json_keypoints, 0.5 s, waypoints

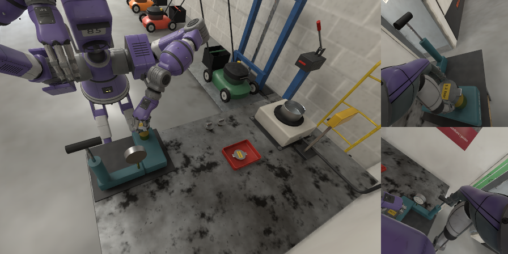R 372 -72 445, -6 0 -100, 100 0 -6, 96, tips 15 -12 123, 21 106 124, 4 106 125, -13 107 122. L 412 94 147, 0 0 -100, -55 84 0, 48, tips 15 -15 125, 23 -79 125, 6 -77 125, -10 -44 56. Camera 931 -7 753, -54 36 -76, 44 89 10
{"right": {"points": [379.2, -72.5, 564.8, 313.9, -72.0, 448.6, 429.6, -72.0, 441.4], "thumb": [14.9, -12.0, 123.1], "index": [21.1, 105.6, 124.2], "middle": [3.9, 106.3, 125.3], "ring": [-12.6, 106.7, 121.6]}, "left": {"points": [412.3, 93.6, 267.4, 393.8, 122.2, 147.4, 431.0, 65.3, 147.3], "thumb": [15.3, -15.2, 124.5], "index": [23.4, -79.0, 125.5], "middle": [6.2, -77.4, 125.1], "ring": [-9.9, -43.5, 55.9]}}

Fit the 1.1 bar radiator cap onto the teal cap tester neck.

{"left": {"points": [412.2, 94.4, 226.4, 397.8, 116.7, 106.4, 426.8, 72.4, 106.4], "thumb": [19.8, -60.4, 108.0], "index": [20.7, -50.9, 118.5], "middle": [5.3, -55.5, 118.0], "ring": [-9.9, -43.1, 55.9]}}
